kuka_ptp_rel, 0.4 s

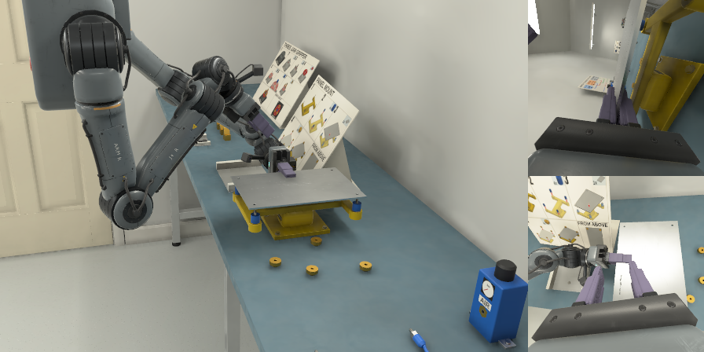R joints 1 0 -20 140 -27 -100 -148, 430 -85 252, 66 15 -74, 22 -97 0, 46. L joints 42 19 -69 64 -27 44 121, 503 -102 112, -1 -100 3, -1 -3 -100, 9. Torso joints 508. Base. Camera 51 -1374 708, 26 88 -40, 96 -28 2

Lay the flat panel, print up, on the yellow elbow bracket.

L: PTP_REL {A1 0.23, A2 -0.53, A3 -0.48, A4 -1.51, A5 -0.18, A6 0.70, A7 -0.35}
L: GRIP(0.0)
